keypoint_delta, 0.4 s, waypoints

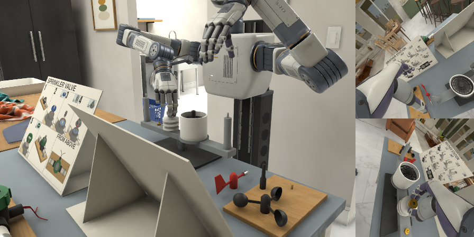R -31 274 996, 0 100 0, 16 0 -99, 25, tips 15 26 124, 24 66 126, 6 67 126, -10 40 66, -21 39 59. L 108 70 809, 0 100 0, 74 0 67, 96, tips 15 12 123, 21 -106 124, 4 -106 125, -13 -107 122, -28 -104 102. Camera 417, -1 29 96, 100 3 0

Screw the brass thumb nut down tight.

R499500500517500480488500517t501511497i499495498m500495498r500500497l500500497 L500500500
